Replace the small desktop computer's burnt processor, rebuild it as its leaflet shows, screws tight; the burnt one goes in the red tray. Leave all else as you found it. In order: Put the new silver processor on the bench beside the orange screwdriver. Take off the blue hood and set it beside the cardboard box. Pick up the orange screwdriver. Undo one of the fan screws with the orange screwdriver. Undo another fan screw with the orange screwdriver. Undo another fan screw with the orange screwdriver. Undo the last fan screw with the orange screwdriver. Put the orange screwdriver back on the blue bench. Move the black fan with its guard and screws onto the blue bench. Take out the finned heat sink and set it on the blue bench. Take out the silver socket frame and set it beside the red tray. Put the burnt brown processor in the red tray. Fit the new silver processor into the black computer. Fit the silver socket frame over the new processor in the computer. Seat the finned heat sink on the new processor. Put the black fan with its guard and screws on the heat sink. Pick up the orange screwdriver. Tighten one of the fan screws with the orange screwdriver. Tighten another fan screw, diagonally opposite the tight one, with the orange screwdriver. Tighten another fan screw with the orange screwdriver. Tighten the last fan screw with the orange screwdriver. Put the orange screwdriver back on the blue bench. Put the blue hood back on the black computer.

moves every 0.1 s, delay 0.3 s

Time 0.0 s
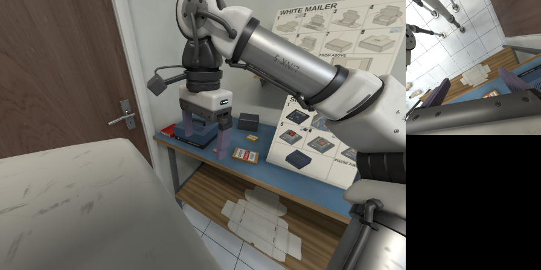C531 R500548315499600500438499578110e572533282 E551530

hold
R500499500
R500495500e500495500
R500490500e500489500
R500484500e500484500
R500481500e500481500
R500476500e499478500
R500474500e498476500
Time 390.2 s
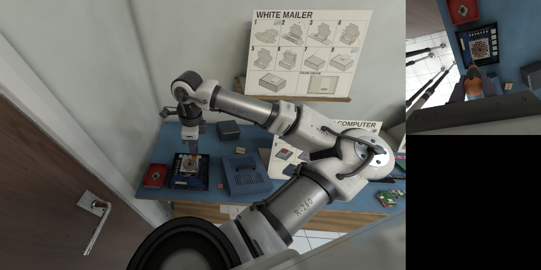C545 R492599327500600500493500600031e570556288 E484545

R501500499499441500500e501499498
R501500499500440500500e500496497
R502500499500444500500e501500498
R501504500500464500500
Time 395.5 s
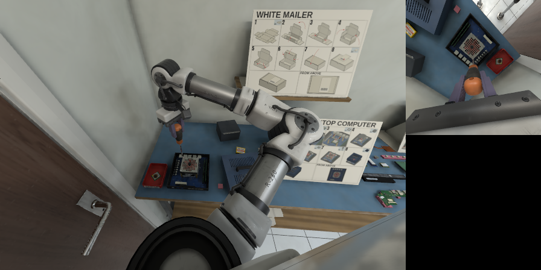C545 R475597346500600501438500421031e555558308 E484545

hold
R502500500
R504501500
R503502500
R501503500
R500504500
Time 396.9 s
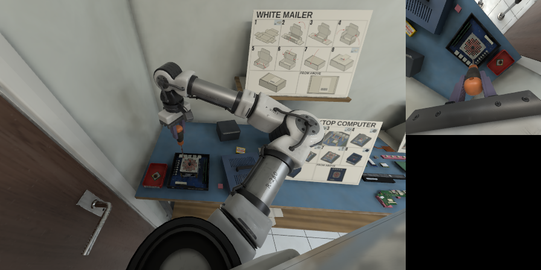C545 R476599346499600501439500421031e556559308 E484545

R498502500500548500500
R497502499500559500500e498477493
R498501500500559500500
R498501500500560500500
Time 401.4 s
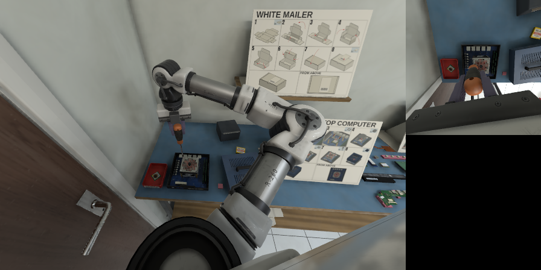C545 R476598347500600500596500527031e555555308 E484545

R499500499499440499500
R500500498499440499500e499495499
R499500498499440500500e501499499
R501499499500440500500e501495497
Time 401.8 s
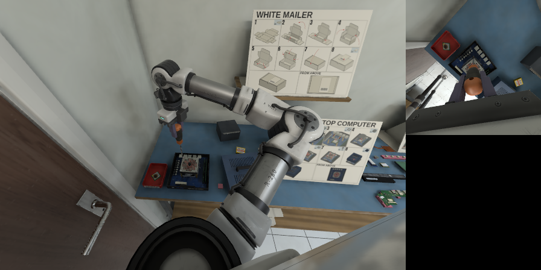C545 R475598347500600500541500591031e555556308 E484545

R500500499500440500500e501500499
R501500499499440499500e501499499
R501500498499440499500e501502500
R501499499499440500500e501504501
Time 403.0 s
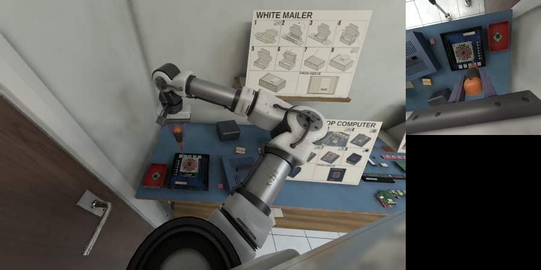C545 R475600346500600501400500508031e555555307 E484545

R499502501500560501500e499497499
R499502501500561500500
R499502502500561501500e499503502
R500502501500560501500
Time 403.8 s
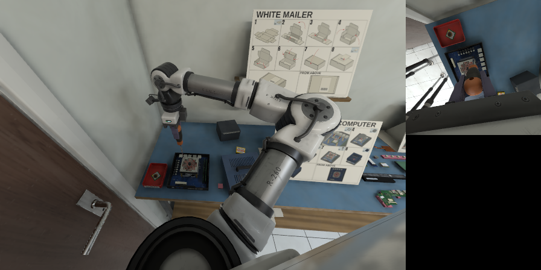C545 R475599347501600501521499598031e554546304 E484545

R501502500500560501500e501504501
R501502500500561501500e501500499
R501502500500561501500e502504500
R500502499500560501500e501500499
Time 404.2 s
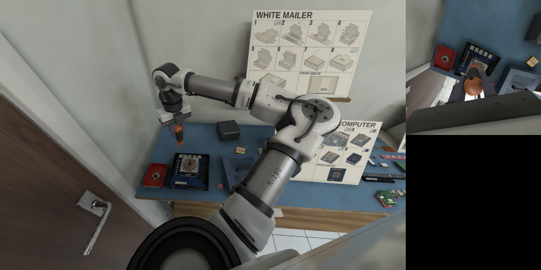C545 R475600347500600501588499547031e554547304 E484545

R500502499500560501500e502504500
R500502499500560501500e501500499
R500502499500560501500e501498498
R500502498500560501500e500493496
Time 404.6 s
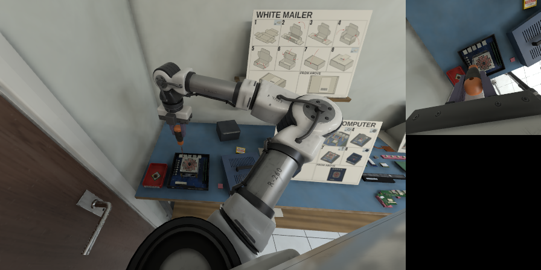C545 R476600347500600501593500463031e554547304 E484545

R500502498501557501500e501501499
R500502499500537501500
hold
hold
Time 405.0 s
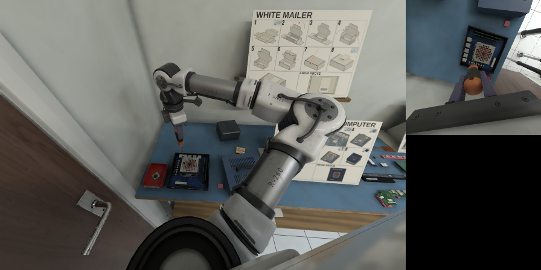C545 R476600346501600500532500405031e555546303 E484545

R499502500500500500500
hold
R500502500
hold
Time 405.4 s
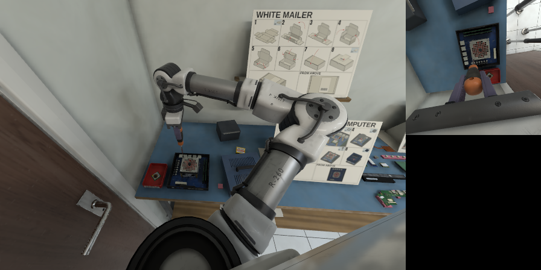C545 R476600346500600500500500400031e555546303 E484545

R500498500
R500495500500496500500
R500495500499476500500
R500497501499454500500e502520509
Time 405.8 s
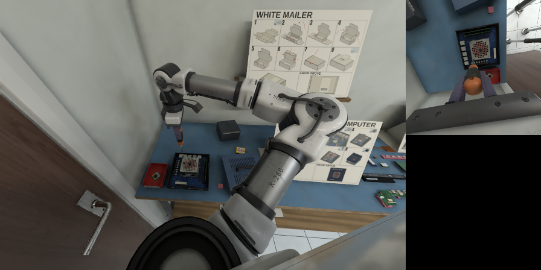C545 R476600346500600500500500400031e555546303 E484545

R500499502500442500500
R499500502500440500500
R498500501500440500500e498513507
R499500501500440499500e499505503
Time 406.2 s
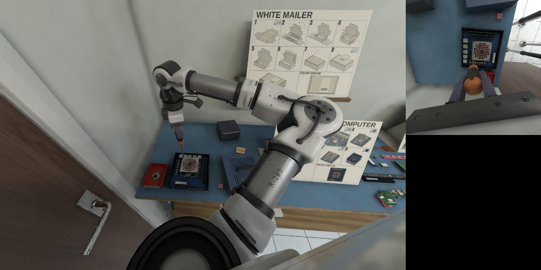C545 R476598346500600500533500406031e555549305 E484545

R499500501500440499500e499505503
R499500500499440500500e499498500
R498500500499440500500
R499499500500441500500e498497500
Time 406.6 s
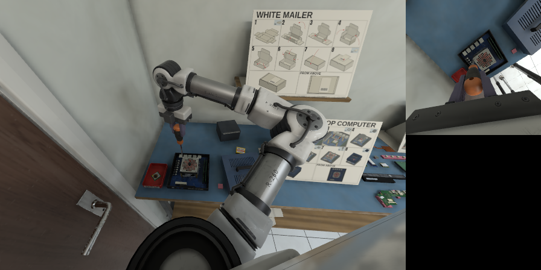C545 R476598347500600500593500464031e555555307 E484545

R498500500500440500500e499500501
R499500499500440500500e498497500
R499500499499440500500e499500501
R499499499499440499500e499502502
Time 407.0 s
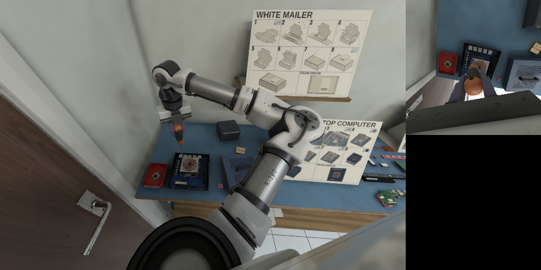C545 R475598347500600500588500547031e555556308 E484545

R499500498500440500500e499499500
R500500498500440500500
R501499498499440500500e501498498
R500500499499440499500
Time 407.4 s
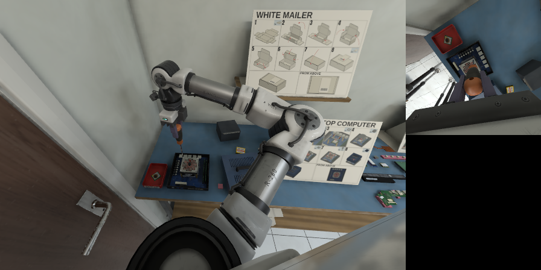C545 R475599347500600500521500598031e554556308 E484545

R501500499500440499500e501497498
R501500498500440500500e501500499
R502500499499440500500e502494496
R501501499499444500500e500498499
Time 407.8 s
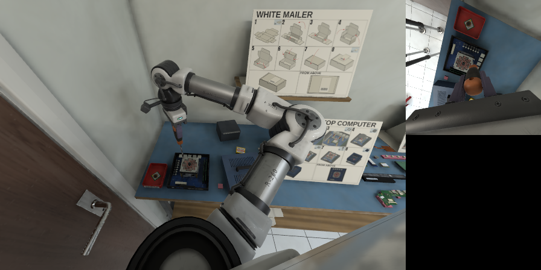C545 R475598346500600500439500579031e554556308 E484545

R501503500500464499500
R500506500500490500500
R500505500500522500500
R499503500500546500500
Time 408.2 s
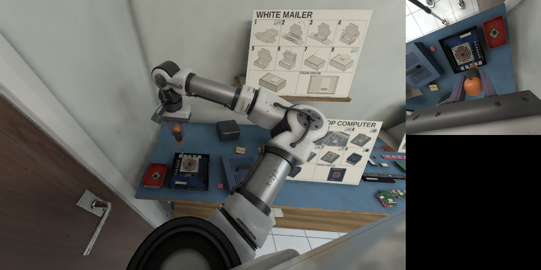C545 R475599345500600500400500507031e555555307 E484545

R499502501500558500500e499487496
R499502501500560500500
R499502501500561500500
R499502501500561501500e498491497
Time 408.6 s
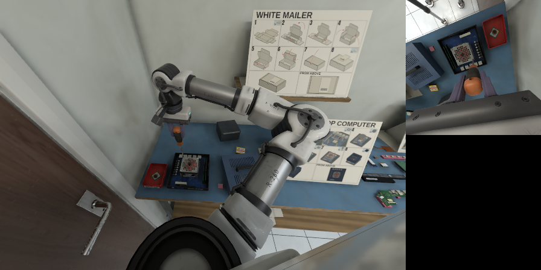C545 R475600346500600501404500527031e555554307 E484545

R500502501500560501500e499497499
R500502502500560501500e499502501
R500502501500561501500e499501501
R500502501500561500500e500503502
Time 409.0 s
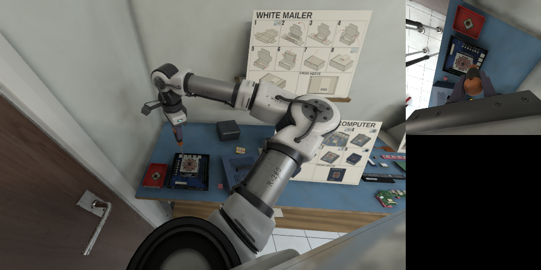C545 R475600346500600501458499591031e554548305 E484545

R500502501500560501500e501501500
R501502501500560501500e501498498
R501502500500560501500e501500499
R501502500500560501500e501500499
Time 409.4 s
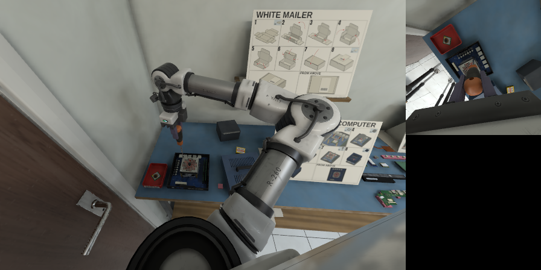C545 R475600347500600501542499591031e554548305 E484545

R501502500500560501500e501503500
R501502500500561501500e501501499
R501502499500561501500e502503500
R500502499500560501500e502501499
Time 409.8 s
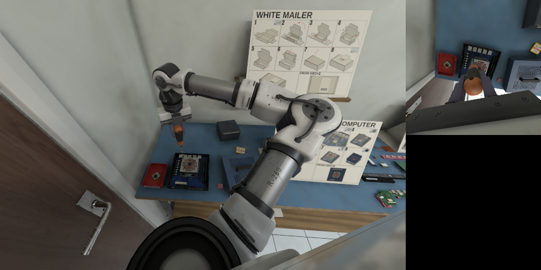C545 R476600347500600501596499527031e554547304 E484545

R500502499500560501500e502503500
R500502499500560501500e502500498
R500502498500560501500e501494496
R500502498501557501500
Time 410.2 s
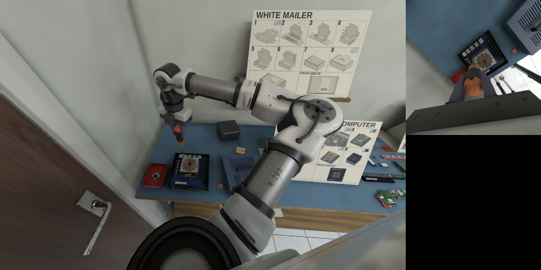C545 R476600347500600501583500444031e555547304 E484545

R499502499500537500500
R499502500
hold
R500502500500500501500
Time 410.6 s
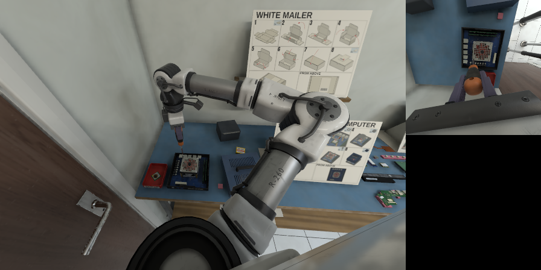C545 R477600346500600501513501401031e555544302 E484545

hold
hold
R499499500
R499495500500496500500
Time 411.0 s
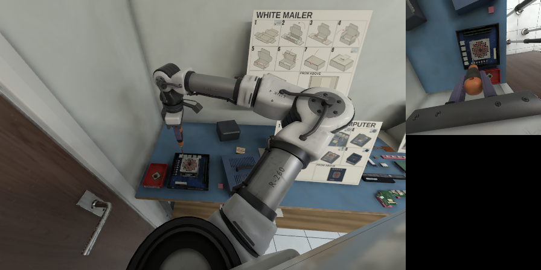C545 R476600346500600500500500400031e554542302 E484545

R499495500500476500500e502511505
R500497501499454500500e504522509
R500499502499442500500
R500500502500440500500
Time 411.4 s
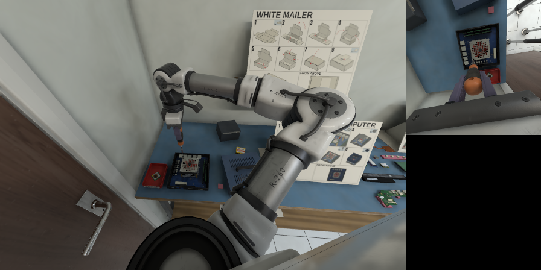C545 R476599346500600500502500400031e554542301 E484545

R499500501500440500500
R499500501500440499500
R499500501500441499500e497506505
R498500501499441499500
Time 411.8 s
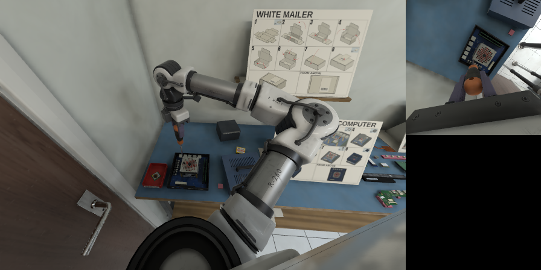C545 R476598347500600500570500428031e555551305 E484545

R498499500500440500500e499498500
R498500500500440500500e500499500
R499500499500440500500e499498500
R499500499499440500500e499500501
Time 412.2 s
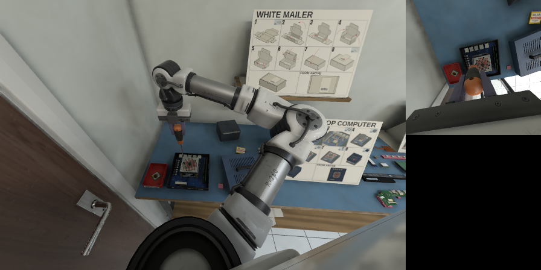C545 R476599347501600500600499506031e555556308 E484545

R499500499499440500500e500503501
R499499499499440500500e499498500
R499500498500440500500
R500499498500440499500e500497499
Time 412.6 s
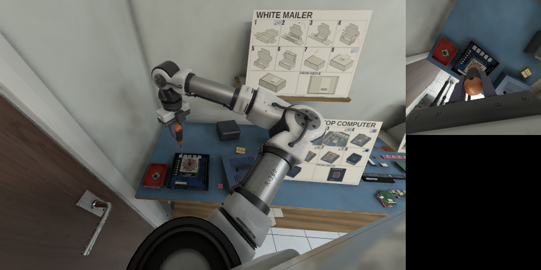C545 R475599347500600500560500580031e555556308 E484545

R500500498500440499500e500500500
R501500499499440499500e501497498
R501500499499440500500e501501499
R501499499499440500500e501502500
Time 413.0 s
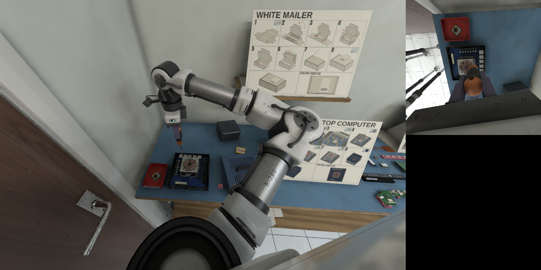C545 R475599346500600500478500598031e555556308 E484545

R501500498499440500500e501500499
R501501499500444500500
R501504500500464500500
R500506500500490500500
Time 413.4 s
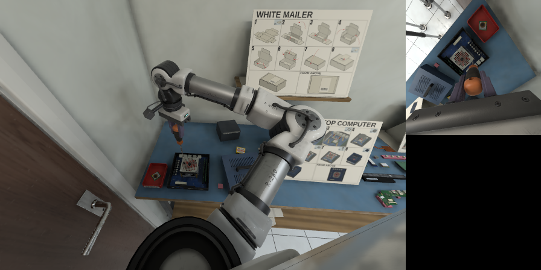C545 R475598346500600500411500546031e555556308 E484545

R500505500500522499500
R499503500500546500500
R499502501500558500500e499478493
R499502501500560501500e498484495
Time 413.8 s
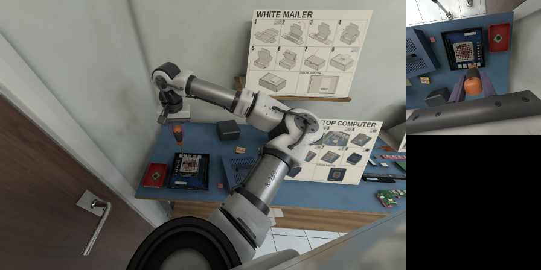C545 R475600345500600501400500496031e555558308 E484545

R499502501500561501500
R499502501500561500500
R500502501500560501500e498493498
R500502501500560501500e500498499
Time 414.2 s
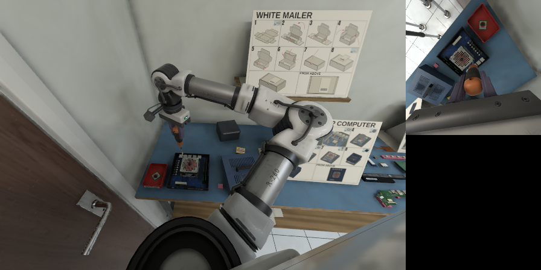C545 R475600346500600501424500564031e555552306 E484545

R500502502500560501500e500504502
R500502501499561501500e500500500
R501502501500561501500e501504501
R501502500500560501500e501500499
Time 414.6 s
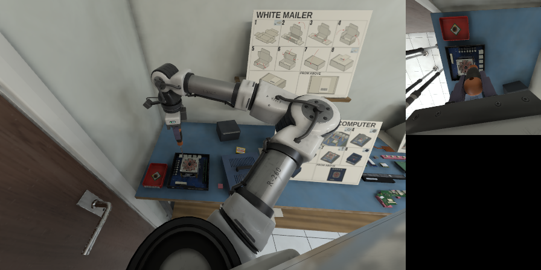C545 R475600346500600501499499600031e554548304 E484545

R501502500500560501500e501500499
R501502500500560501500e501500499
R501502500500560501500e501502500
R501502500500561501500e501502500
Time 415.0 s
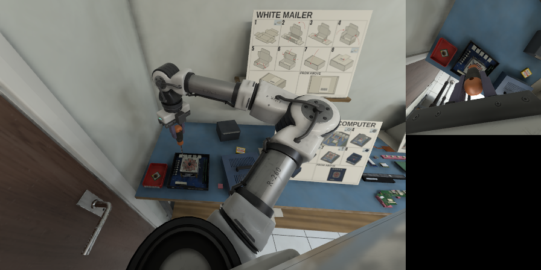C545 R475600347500600501576499565031e554548305 E484545

R501502499500561501500e502502499
R501502499500560501500e502502499
R500502498500560501500e501499498
R500502498500561501500e502504500
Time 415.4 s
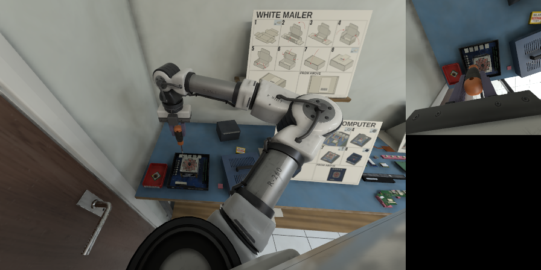C545 R476600347501600501599500484031e554547304 E484545

R500502498500561501500e502503500
R500502499500556501500
R499502499500536501500
hold
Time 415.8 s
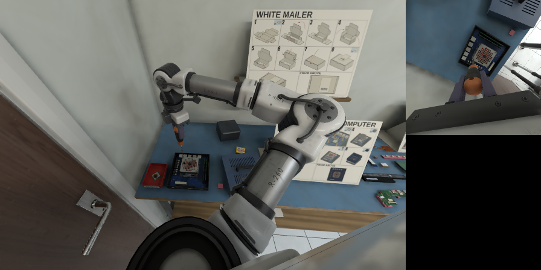C545 R476600346501600501552500414031e555547304 E484545

R499502500500503500500
hold
hold
R500499500
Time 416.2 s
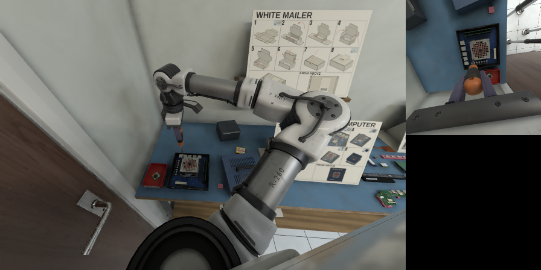C545 R476600346501600501501501400031e555544302 E484545

R500495500499496501500
R500495501499476500500e502512505
R500497502500454500500
R500500502500442500500
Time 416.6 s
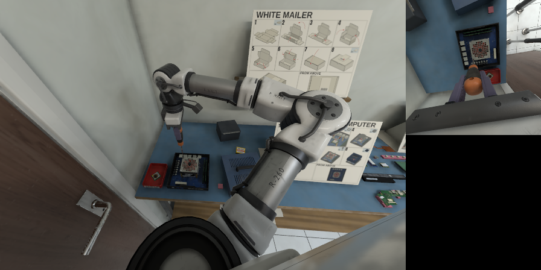C545 R476600346501600501501501400031e555544302 E484545

R500499502499440500500
R499500501499440499500
R498500501500440499500e499511506
R498500501500440500500e499505503
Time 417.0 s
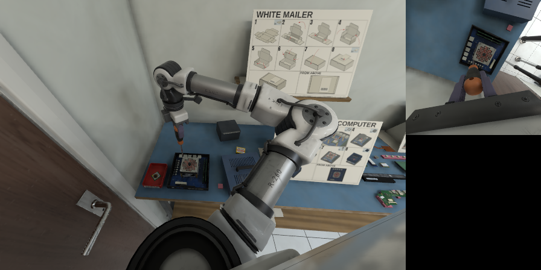C545 R476599346500600500561500421031e555551305 E484545

R499499500500440500500e499503502
R499500500500440500500e499499500
R498500500500440500500
R498500500499440500500e499497500
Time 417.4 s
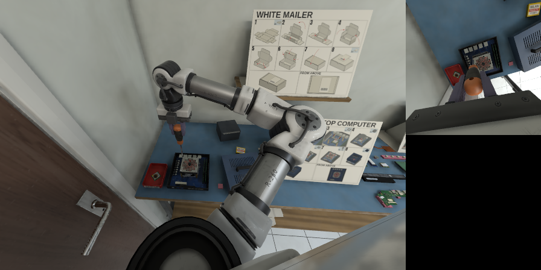C545 R476599347500600500600500496031e555556308 E484545

R498500499499440500500
R499499499500441499500e500496499
R499500499500440500500e499499500
R500500499500440500500e500498499
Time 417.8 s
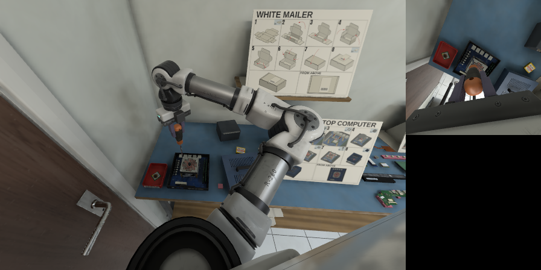C545 R475599347500600500568500573031e555557308 E484545

R500500498499440500500e501500499
R500499498499440499500e500502501
R500500498499440499500e500497499
R500500498500440500500e501500499
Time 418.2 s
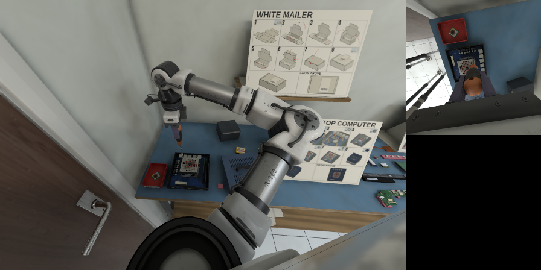C545 R475599346500600500489499599031e555556308 E484545

R501500498500440500500e502497497
R502500499499440500500
R502500500499444499500e501496498
R501504500500464500500e501492496
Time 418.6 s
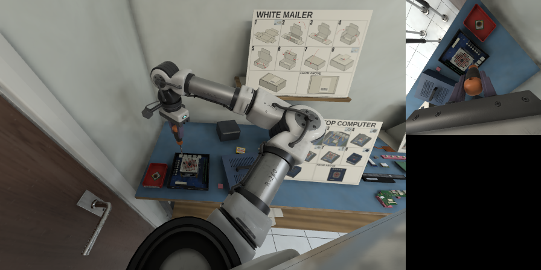C545 R475599346500600500417500556031e555556308 E484545

R500506499500486500500
R500505499
hold
R500502500
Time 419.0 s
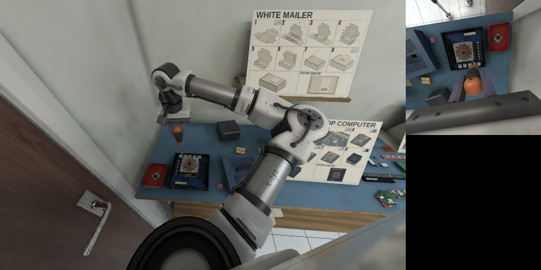C545 R475600345500600500400500495031e555555307 E484545

hold
R500502500499504500500
R499502500500524500500
R499502500500546500500
R499502501500558501500
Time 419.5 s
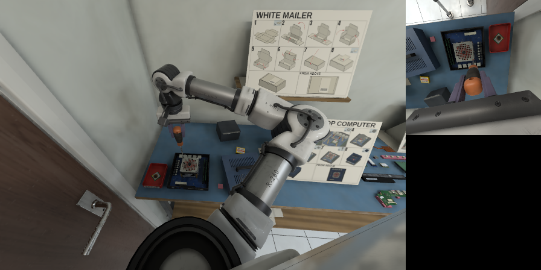C545 R475600345500600501400500495031e555555307 E484545

R499502501500561501500
R499502501500561501500e498493498
R499502501500561500500e498499501
R499502502499561501500e499504503
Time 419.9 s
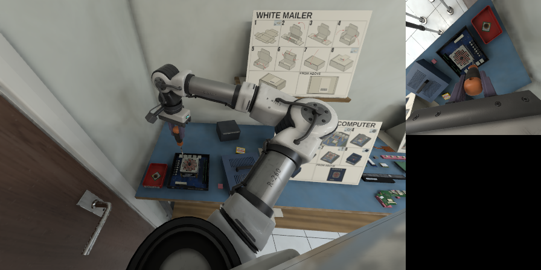C545 R475600346500600501417499555031e555550305 E484545

R500502502499561501500e499501501
R500502501500561501500e500503501
R500502500500561501500e500501500
R501502500500561501500e501504501
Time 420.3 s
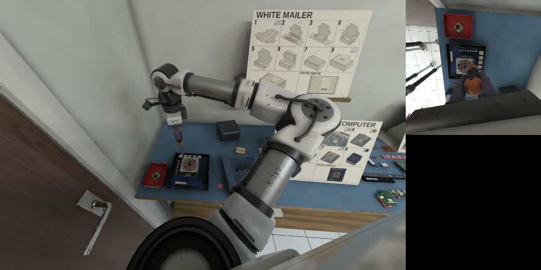C545 R475600347500600501488499599031e554547305 E484545

R501502501500561501500e501502500
R501502500500561501500e501504501
R501502500500561501500e501501500
R501502500500561501500e502503500
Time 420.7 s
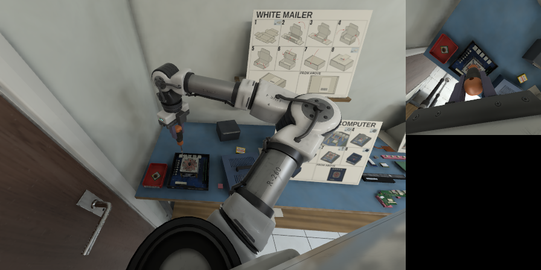C545 R475600347500600501568499573031e554547304 E484545

R501502499500561501500e501501499
R501502499500561501500e502504500
R501502499500561501500
R500502499500561501500e502501499
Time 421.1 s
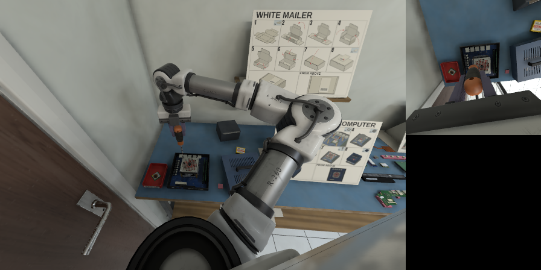C545 R476600347501600501600500496031e554548304 E484545

R500502498500561501500e501500499
R500502498500561501500e502506501
R500502498500557501500e502500498
R499502499500537501500
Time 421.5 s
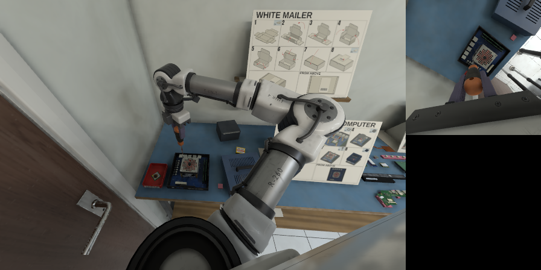C545 R476600347501600501561500421031e555547304 E484545

hold
hold
hold
R500499500
